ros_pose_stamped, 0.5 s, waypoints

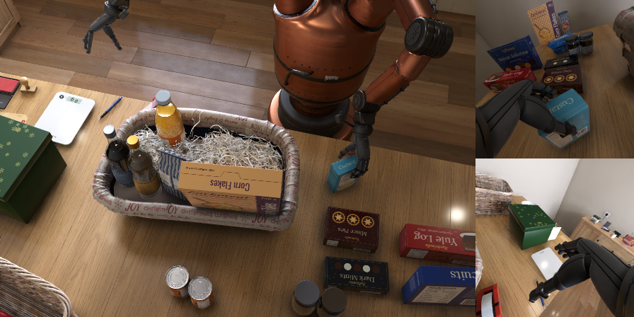R 393 -676 355, 40 15 -90, 35 -94 0, 81, tips 13 -10 103, 18 89 104, 3 90 105, -11 90 102. L 494 161 122, 31 -39 -87, -79 -62 0, 68, tips 13 1 105, 17 -80 106, 4 -80 105, -10 -79 102. Camera 1388 55 1510, -51 -15 -85, -25 97 -2
right_pose: {position: {x: 0.3929, y: -0.6758, z: 0.3553}, orientation: {x: -0.959, y: -0.176, z: -0.217, w: 0.038}}
right_gripper: {position: 0.0806}
right_thumb: {thumb_x: 0.0126, thumb_y: -0.0104, thumb_z: 0.1033}
right_index: {index_x: 0.0177, index_y: 0.0890, index_z: 0.1043}
right_middle: {middle_x: 0.0033, middle_y: 0.0896, middle_z: 0.1053}
right_ring: {ring_x: -0.0105, ring_y: 0.0899, ring_z: 0.1022}
left_pose: {position: {x: 0.4938, y: 0.1609, z: 0.1224}, orientation: {x: 0.870, y: -0.422, z: 0.230, w: 0.112}}
left_gripper: {position: 0.0683}
left_thumb: {thumb_x: 0.0129, thumb_y: 0.0008, thumb_z: 0.1048}
left_index: {index_x: 0.0173, index_y: -0.0798, index_z: 0.1056}
left_middle: {middle_x: 0.0036, middle_y: -0.0804, middle_z: 0.1055}
left_ring: {ring_x: -0.0103, ring_y: -0.0792, ring_z: 0.1020}

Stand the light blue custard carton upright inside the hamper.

right_pose: {position: {x: 0.3928, y: -0.6759, z: 0.3552}, orientation: {x: -0.959, y: -0.176, z: -0.217, w: 0.038}}
right_thumb: {thumb_x: 0.0125, thumb_y: -0.0103, thumb_z: 0.1033}
left_pose: {position: {x: 0.4934, y: 0.1608, z: 0.0930}, orientation: {x: 0.870, y: -0.422, z: 0.231, w: 0.111}}
left_gripper: {position: 0.0621}
left_thumb: {thumb_x: 0.0129, thumb_y: -0.0020, thumb_z: 0.1049}
left_index: {index_x: 0.0173, index_y: -0.0781, index_z: 0.1056}
left_middle: {middle_x: 0.0036, middle_y: -0.0782, middle_z: 0.1050}
left_ring: {ring_x: -0.0103, ring_y: -0.0788, ring_z: 0.1021}
